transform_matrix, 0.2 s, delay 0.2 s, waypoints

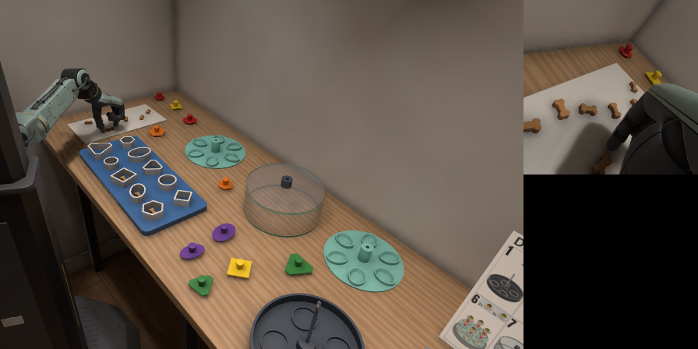R 505 -263 29, 0 -1 -100, 68 -73 1, 24, tips 20 26 148, 20 86 150, 8 52 89, -13 48 80. Base. Camera -919 -326 812, 75 -31 -58, -31 -95 10
matrix: 0.733 0.680 0.002 0.505 0.680 -0.733 -0.006 -0.263 -0.003 0.006 -1.000 0.029; gripper: 0.024; thumb: 0.020 0.026 0.148; index: 0.020 0.086 0.150; middle: 0.008 0.052 0.089; ring: -0.013 0.048 0.080
base: 0.000 0.000 0.000

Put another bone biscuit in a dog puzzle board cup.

matrix: 0.731 0.682 0.004 0.505 0.682 -0.731 -0.006 -0.263 -0.001 0.008 -1.000 0.026; gripper: 0.019; thumb: 0.020 0.030 0.148; index: 0.020 0.081 0.150; middle: 0.008 0.053 0.089; ring: -0.013 0.049 0.080
base: 0.001 0.000 0.001
